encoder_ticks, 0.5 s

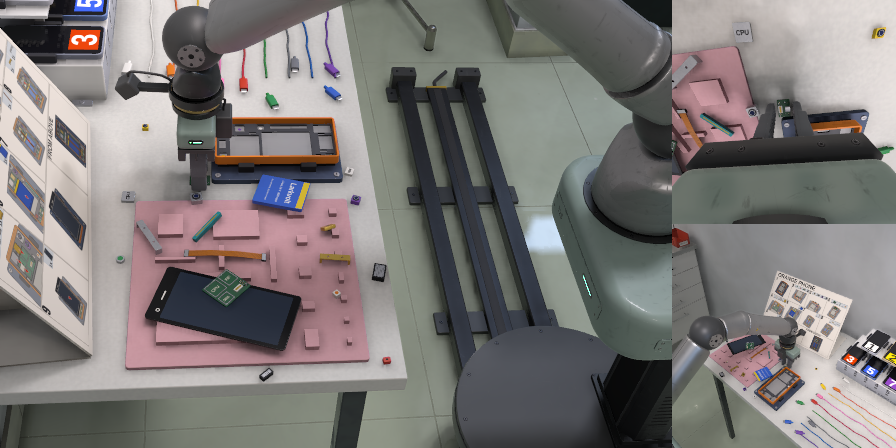R joints 4 47 -2 76 2 58 -4, 663 -58 9, 0 0 -100, -3 -100 0, 25. Torso joints 414. Camera 645 898 918, -13 -68 -72, -99 10 8
2098,2577,2029,2912,2066,2705,1998,25,414

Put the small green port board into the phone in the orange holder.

2098,2580,2030,2913,2067,2701,1998,16,414
